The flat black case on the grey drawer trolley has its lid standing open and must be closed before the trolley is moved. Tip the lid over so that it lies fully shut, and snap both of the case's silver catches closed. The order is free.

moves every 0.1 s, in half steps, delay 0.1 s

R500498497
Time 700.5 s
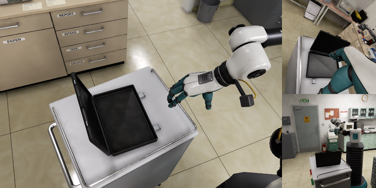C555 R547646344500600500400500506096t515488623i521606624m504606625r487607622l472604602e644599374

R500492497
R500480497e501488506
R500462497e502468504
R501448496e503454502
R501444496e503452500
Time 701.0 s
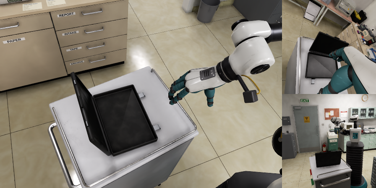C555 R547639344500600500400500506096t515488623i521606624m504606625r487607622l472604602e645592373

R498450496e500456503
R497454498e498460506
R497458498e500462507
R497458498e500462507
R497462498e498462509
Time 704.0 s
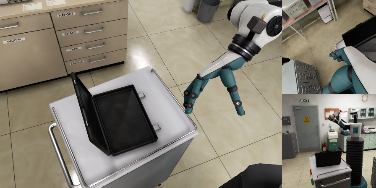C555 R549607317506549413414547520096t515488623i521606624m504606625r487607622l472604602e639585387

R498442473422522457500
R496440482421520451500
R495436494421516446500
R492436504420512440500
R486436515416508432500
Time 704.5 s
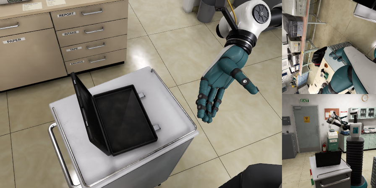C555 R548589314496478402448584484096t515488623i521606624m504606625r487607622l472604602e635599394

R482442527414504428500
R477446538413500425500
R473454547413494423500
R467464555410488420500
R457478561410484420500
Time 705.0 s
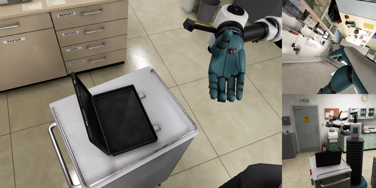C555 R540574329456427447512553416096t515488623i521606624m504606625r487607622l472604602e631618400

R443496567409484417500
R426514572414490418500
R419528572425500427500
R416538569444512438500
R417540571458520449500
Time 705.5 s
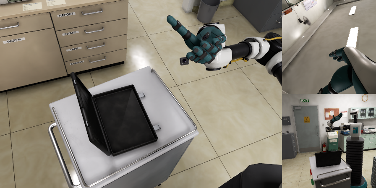C555 R521580348416446488526481405096t515488623i521606624m504606625r487607622l472604602e625641400

R420542580466524452500
R423544590467526453500
R426548602466528455500
R429552609462530457500
R434558613457528458500
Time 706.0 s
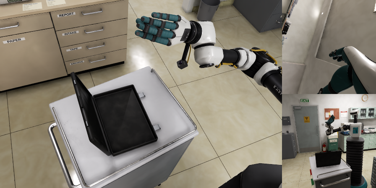C555 R501595374403487519490448415096t515488623i521606624m504606625r487607622l472604602e617655396

R436566609452524457500
R438572596448518459500
R438576576444514461500
R435576547443506463500
R434570515448498466500
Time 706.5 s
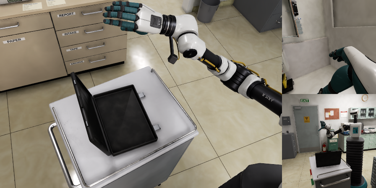C555 R484618396410536525456425451096t515488623i521606624m504606625r487607622l472604602e600666386

R433562493457494471500
R434558478465494474500
R434556471474494475500
R437558471482496477500
R442562474490498477500
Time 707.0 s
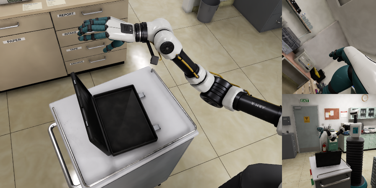C555 R465638390423563505438427471096t515488623i521606624m504606625r487607622l472604602e579668371

R449564482498502476500
R458564486504504475500
R466564489508506476500
R473564490510506477500
R478562489511504478500
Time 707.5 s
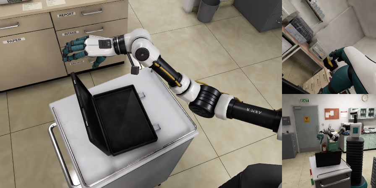C555 R455657387439578510423444471096t515488623i521606624m504606625r487607622l472604602e568666359

R483558490513504480500
R487552488513504480500
R491544486512502481500
R495538486512500484500
R497534488510500487500
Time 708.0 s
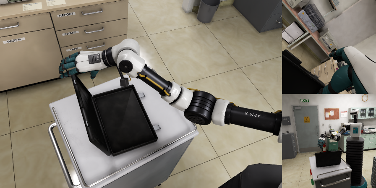C555 R452669385452586519415459467096t515488623i521606624m504606625r487607622l472604602e562664352

R497528488508500489500
R498522489507500490500
R502514491506500492500
R502508491505500494500
R502502494
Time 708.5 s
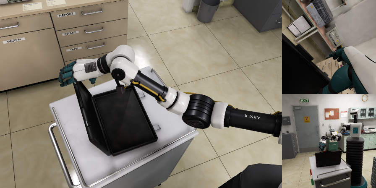C555 R451676383459588524412469465096t515488623i521606624m504606625r487607622l472604602e560663348

hold
R504496498500500500500
hold
hold
R502496497
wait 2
R504494495
R505492494
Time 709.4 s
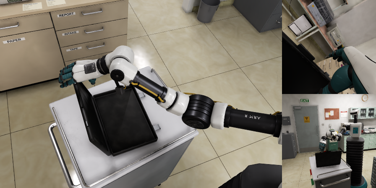C555 R451676383459588524412469465096t515488623i521606624m504606625r487607622l472604602e560663348

hold
hold
hold
R510518500498500499500
R520540503497500498500
R534556508496500495500
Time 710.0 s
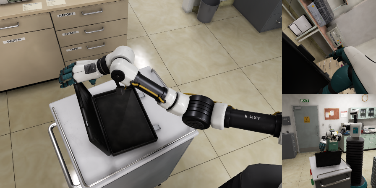C555 R453679383460589524411469465096t515488623i521606624m504606625r487607622l472604602e562666349

R546554512494500495500
R564532521494502495500
R581500528495502494500
R595494533493502490500i501495502
R597498535491502488500i501492503
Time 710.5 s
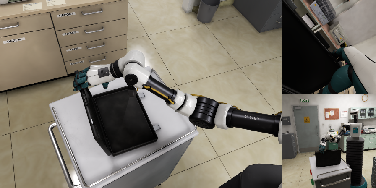C555 R467685388463591520410471467096t515488623i520612622m504606625r487607621l472604602e576677359

R594510535490502487500i501491504
R590524533490502487500i501491504
R586538532490502487500i501491503
R582550531490502487500i501493503
R577548527488502489500
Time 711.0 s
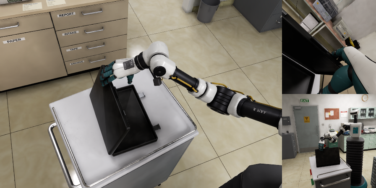C555 R491691397471595512407475472096t515488623i521602625m504606625r487607622l472604602e599679377

R573554522488504489500i501499500
R566562519490504490500i501501500
R558570519489504492500i500505498
R546570515489504492500i499507498
R535566513489502492500i499506498
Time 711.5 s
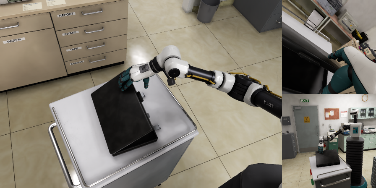C555 R510709403481598502404482477096t515488623i521601626m504606625r487607622l472604602e618675387

R521554516492502494500
R507542520496502495500
R499532524498502496500
R496528529
R497526528500500497500
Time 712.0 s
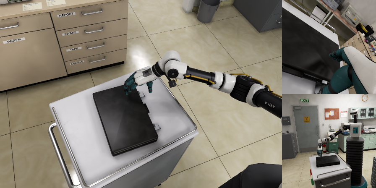C555 R512721409485599497403485480096t515488623i521605624m504606625r487607622l472604602e615678384

R496526522500500497500
R498524513500500497500
R500520507501500496500
hold
R503508500
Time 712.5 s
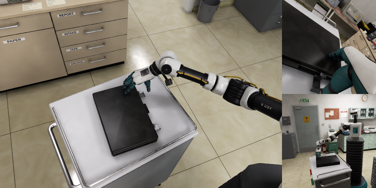C555 R511726413486599497403486479096t515488623i521605624m505608624r487607622l472604602e609679382

Rm499498501
Rm499497501
hold
R501506498500500500500m498496502
R502506501500498507500
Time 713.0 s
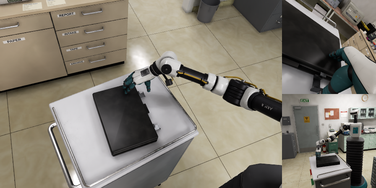C555 R511727413485599497403484479096t515488623i521605624m505608624r487607622l472604602e610679382

R503504502498496513500
R505502504495494516500
R503504502494494518500m499497501
R503508500496498519500
R502514497496500515500m501501499
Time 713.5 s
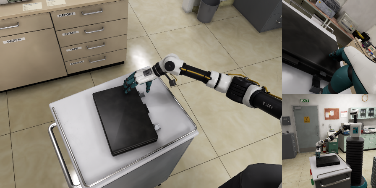C555 R510729414470595492408468476096t515488623i521605624m503605626r487607622l472604602e614678384

R504518495498500509500
R501522496500500500500
R501526496502500491500
R501530496501500486500
R504534495502500481500m501496502
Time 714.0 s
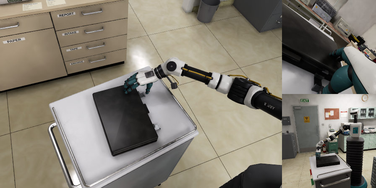C555 R511731415466594492409465476096t515488623i521609623m504611623r487607621l472604602e613678384

R501536496502500481500i500497501m501493503
R501534496503500482500i500495502m501491504
R501536496502500484500i500494502m501489504r500498501
Ri500493503m501488505
Ri500492503m500486505r500497501
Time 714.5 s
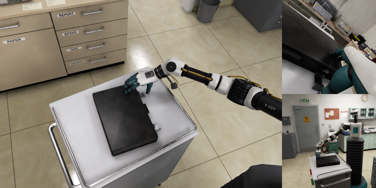C555 R511731415466594493409466477096t515488623i522610622m504614623r488608621l472604602e612679383

Rt501505501i500491503m500485505
R502534494t503514502
Rt504525503
R502536494t504534503
Rt503532501
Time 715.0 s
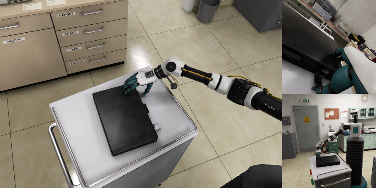C555 R511731415466594493409466476095t517501626i522610623m505614624r488608621l472604602e613679383

Rt502532500
Rt501532499
R498534493t501532499
Rt501533498
Rt501533498
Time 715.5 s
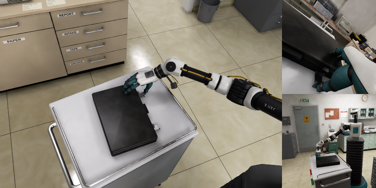C555 R512731415469595494408468476093t518507627i522613621m504618623r488611620l472604602e612679383

hold
hold
R499530492500500483500
R499528492501502478500
R499526492502502474500
R499526492502502471500
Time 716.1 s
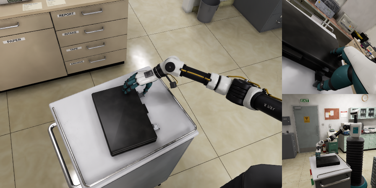C555 R511730415475597495406474476090t517511628i522613621m504619622r488611620l472604602e611679383

R500526493502502471500
R503526492503502472500
R505526494503502472500
R505526494502502471500t502525497
R506528495502502471500t501524497
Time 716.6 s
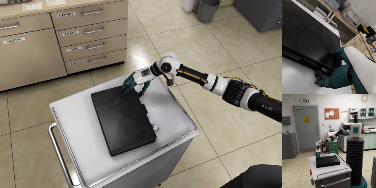C555 R511728415485599497404485476082t517519628i522612621m505620622r488609621l472604602e607679381

R506528495503502472500
hold
hold
hold
Rt499483498i501500500m500499500r500501500
Rt499481498i500499500m500499500r500501500
